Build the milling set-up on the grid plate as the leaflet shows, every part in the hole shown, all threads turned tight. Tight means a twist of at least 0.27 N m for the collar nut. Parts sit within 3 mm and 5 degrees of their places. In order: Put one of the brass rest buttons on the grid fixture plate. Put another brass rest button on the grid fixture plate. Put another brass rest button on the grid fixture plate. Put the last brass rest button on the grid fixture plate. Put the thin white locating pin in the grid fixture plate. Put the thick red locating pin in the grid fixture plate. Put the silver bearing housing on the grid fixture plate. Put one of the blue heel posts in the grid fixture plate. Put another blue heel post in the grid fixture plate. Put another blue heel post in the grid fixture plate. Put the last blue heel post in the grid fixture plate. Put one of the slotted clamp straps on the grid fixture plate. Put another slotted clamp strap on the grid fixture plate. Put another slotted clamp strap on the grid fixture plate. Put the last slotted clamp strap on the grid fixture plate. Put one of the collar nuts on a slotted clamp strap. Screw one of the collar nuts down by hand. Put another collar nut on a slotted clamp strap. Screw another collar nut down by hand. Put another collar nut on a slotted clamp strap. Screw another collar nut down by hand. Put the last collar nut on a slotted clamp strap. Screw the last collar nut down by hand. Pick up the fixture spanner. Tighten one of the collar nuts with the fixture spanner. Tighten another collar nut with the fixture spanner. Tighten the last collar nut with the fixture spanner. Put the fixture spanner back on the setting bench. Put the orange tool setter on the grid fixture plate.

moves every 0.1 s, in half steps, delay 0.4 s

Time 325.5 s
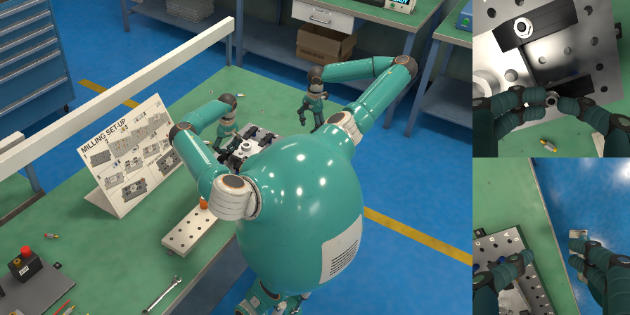C541 R572792623500600500564500423042t500470646i512528646m488529647e639712599 L490813608500600500415500447010t500514630i512488631m488487631e454742543

Lt500496497i500502498m500501498
hold
Lt500496499
Li500503498m500501499
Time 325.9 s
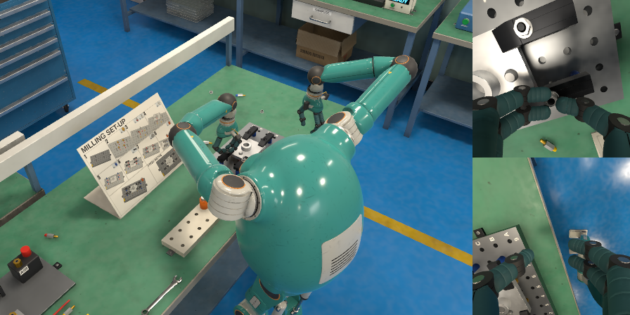C541 R572792623500600500564500423042t500470646i512528646m488529647e639712599 L490813608500600500415500447004t500514630i512493631m488494631e454742543

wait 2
L501500502500544500500t500496499i500504498m500502500
L501502502498590501500t500496498m500502499
L501502502498604501500t500495498m500503499
L501502502498606501500i500505497
L501502502498606501500t500494497
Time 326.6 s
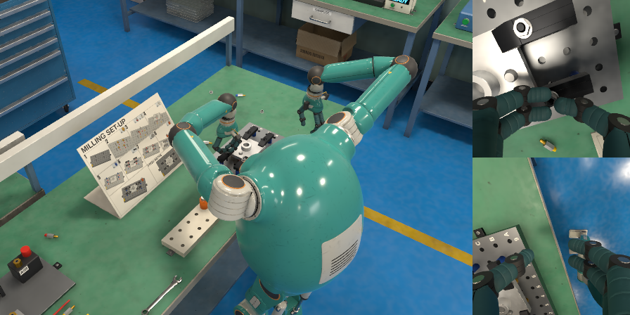C541 R572792622500600500564500423042t500470646i512528646m488529647e639712599 L489812608500600500413500451002t500512629i512492631m488493630e454742543

L501502502498604501500
L501502502500604500500i500506497m500504498
L501502502500604500500
L501502502498604501500
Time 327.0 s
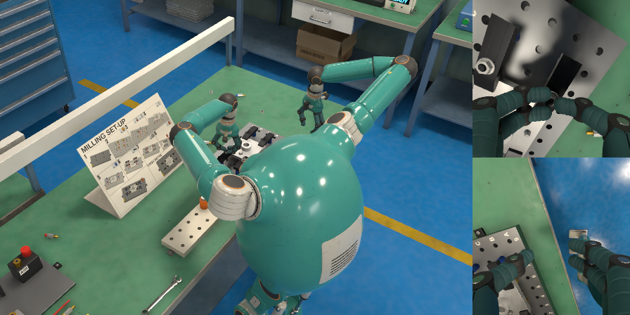C541 R572792622500600500564500423042t500470646i512528646m488529647e639712599 L489812608499600500404499527002t500512629i512492631m488493630e455741543

L501502502498604501500
L501502502498606501500
L501502502498606501500
L501502502498604501500
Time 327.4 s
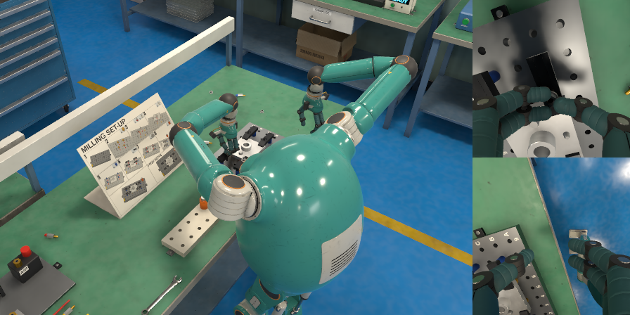C541 R572792622500600500564500423042t500470646i512528646m488529647e639712599 L490812608498600501452499588002t500511629i512492631m488493630e454741543

L501502502498604501500
L499502503500604500500
L499502503500606500500i500507496
L499502503498606501500
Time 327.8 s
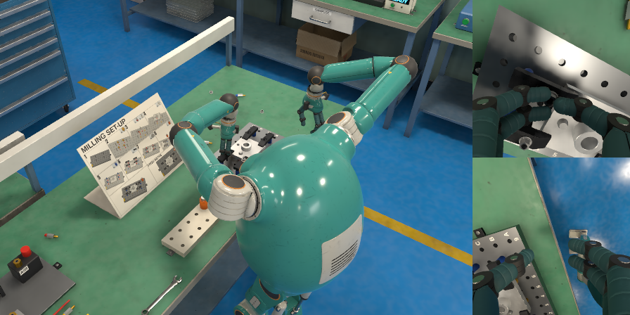C541 R572792622500600500564500423042t500470646i512528646m488529647e639712599 L490812608498600501530500595002t500511629i512491631m488493630e455741543

L499502503498604501500
L499502503500604500500
L499502503500604500500
L499502503498604501500
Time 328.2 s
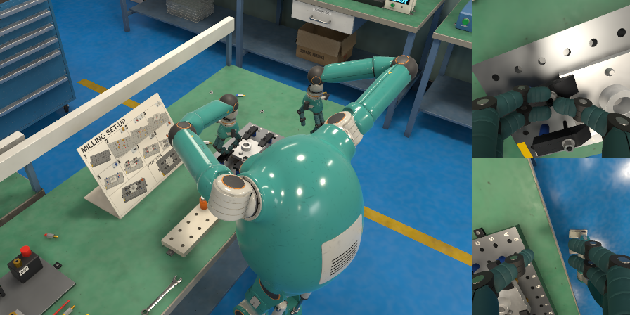C541 R572792622500600500564500423042t500470646i512528646m488529647e639712599 L490812608498600502590501544001t500511629i512491631m488493630e454741543

L499502503498604501500
L499502503500604500500
L500502504500604500500
L500502504498606501500
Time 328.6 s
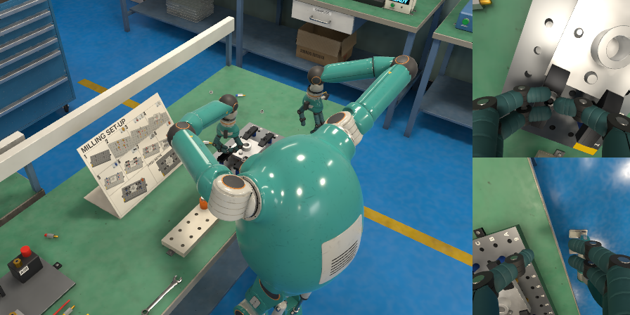C541 R572792622500600500564500423042t500470646i512528646m488529647e639712599 L490813607499600502594502467001t500511629i512491631m488493630e453741542

L500502504498606501500
L502502503498604501500
L501502502498596501500
L501502502500560500500
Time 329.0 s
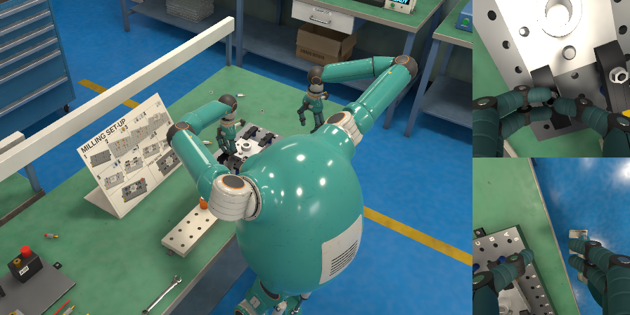C541 R572792622500600500564500423042t500470646i512528646m488529647e639712599 L490813607500600502542502409001t500512629i512492631m488494630e453741542

L501502502500522500500
hold
hold
Lt500495497i500505497m500503498
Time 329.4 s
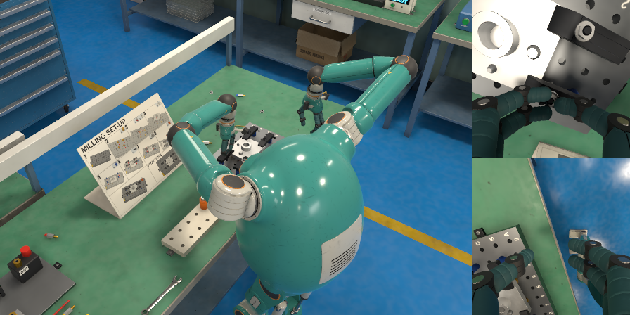C541 R572792622500600500564500423042t500470646i512528646m488529647e639712599 L489813607500600501471501404001t500512629i512492631m488494630e453741542

Lt500498499i500502499m500501499
Lt500501500i500499500m500499500
Lt500502500i500498500m500497500
Lt500504500i500496500m500496500
Lt500505500i500495500m500495500
Lt500509501i500491500m500490501
Lt500505501
L500500500t500502500
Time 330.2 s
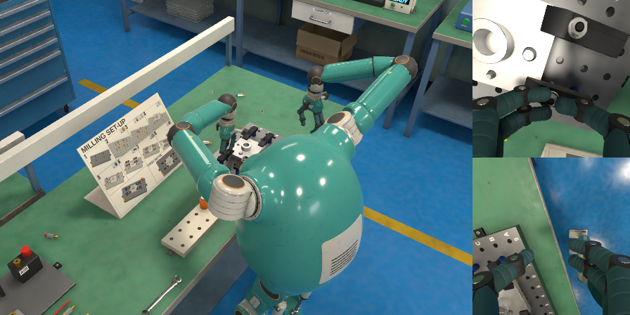C541 R572792622500600500564500423042t500470646i512528646m488529647e639712599 L490813608500600501467501406003t500513629i512492631m488493630e453741542

Lm500497500
hold
hold
L500500500500492500500
